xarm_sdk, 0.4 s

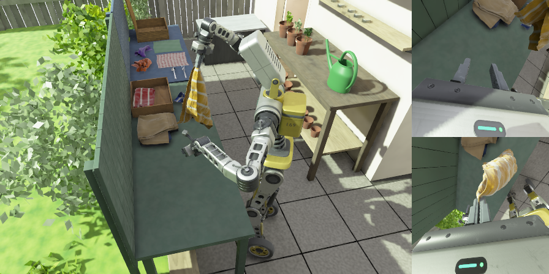R 447 -57 1374, 25 23 -94, -51 -79 -33, 2. L 424 251 1058, 54 -45 -71, -59 -80 6, 45. Base. Camera 18 1275 2112, 21 -72 -66, -96 -26 -3
right.set_servo_cartesian([446.5, -56.8, 1374.4, -160.6, -4.6, -34.7])
right.set_gripper_position(14)
left.set_servo_cartesian([424.2, 251.3, 1057.7, 175.0, -44.8, -32.9])
left.set_gripper_position(348)
base.move(0.0, 0.0, 0.0)

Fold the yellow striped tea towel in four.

right.set_servo_cartesian([446.3, -57.0, 1374.7, -160.5, -4.7, -34.6])
right.set_gripper_position(0)
left.set_servo_cartesian([424.2, 251.1, 1057.7, 175.0, -44.7, -32.9])
base.move(0.0, 0.0, 13.3)
